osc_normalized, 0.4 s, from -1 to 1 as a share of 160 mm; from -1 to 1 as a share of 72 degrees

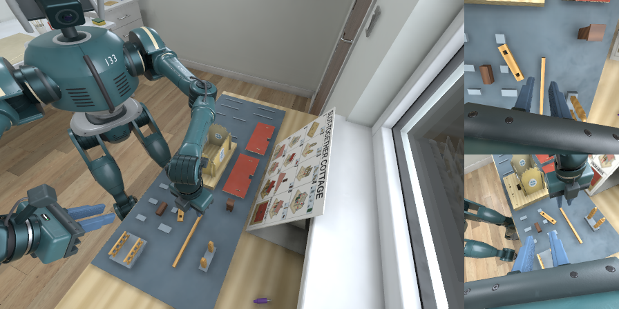R 538 -149 249, -18 69 -70, 97 26 1, 26. L 581 38 96, -1 3 -100, 96 29 0, 26. Base. Camera 844 -77 679, -47 45 -76, 65 76 5

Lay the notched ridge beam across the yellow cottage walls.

[0.000, 0.000, 0.000, 0.000, 0.000, 0.000, 0.54, 0.080, -0.107, -0.075, 0.000, -0.003, 0.129, 0.53, 0.000, 0.000, 0.000]
